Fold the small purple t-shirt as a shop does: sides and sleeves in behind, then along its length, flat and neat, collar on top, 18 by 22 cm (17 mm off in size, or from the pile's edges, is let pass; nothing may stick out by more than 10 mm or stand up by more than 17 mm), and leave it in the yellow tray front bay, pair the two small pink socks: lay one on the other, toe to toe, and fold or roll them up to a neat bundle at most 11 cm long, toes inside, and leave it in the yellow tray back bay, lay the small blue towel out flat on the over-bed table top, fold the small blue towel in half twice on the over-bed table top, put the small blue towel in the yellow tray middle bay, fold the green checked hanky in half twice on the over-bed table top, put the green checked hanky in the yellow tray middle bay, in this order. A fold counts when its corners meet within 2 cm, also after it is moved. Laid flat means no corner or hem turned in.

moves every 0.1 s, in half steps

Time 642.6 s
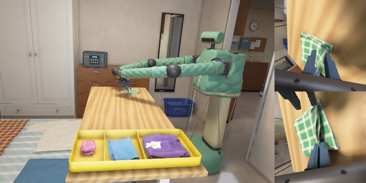C516 R480632722561579488421557477002e545570809 L486627698544578544422557476020e576558622

L493478491e486502530
R504496501498500498500 L493480493e484504532
L495482495
R502498502500500500500 L500490496
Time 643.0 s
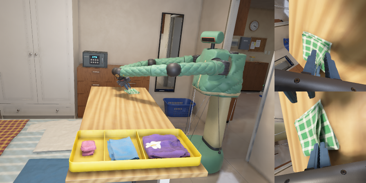C516 R481632722561578488422558476002e545571810 L484623697544579544422557476020e576556623

R502498502
hold
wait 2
L500496502500500502494
L499496504
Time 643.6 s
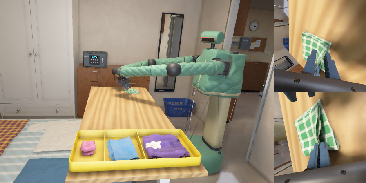C516 R481632722561578488422557476002e545571809 L484623696543579544421557476019e576556623

L497496506499498506500
L493498509498496512495
L489498509498494516500
L488498514496492519497
